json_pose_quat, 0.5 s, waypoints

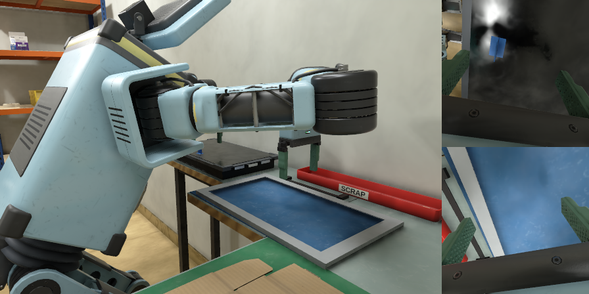R 433 -317 89, -1 -1 -100, -100 6 0, 110. L 471 157 90, 1 1 -100, 100 -6 1, 110. Base. Camera -221 -806 332, 61 77 -22, 78 -62 -2
{"right": {"position": [0.433, -0.317, 0.089], "rotation": [0.005, 0.687, -0.727, 0.001], "gripper": 0.110}, "left": {"position": [0.471, 0.157, 0.090], "rotation": [0.001, 0.730, 0.684, 0.005], "gripper": 0.110}, "base": [0.000, 0.000, 0.000]}

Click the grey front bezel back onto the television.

{"right": {"position": [0.378, -0.491, 0.087], "rotation": [0.005, 0.687, -0.727, 0.002]}, "left": {"position": [0.415, -0.024, 0.088], "rotation": [0.002, 0.729, 0.685, 0.003]}}
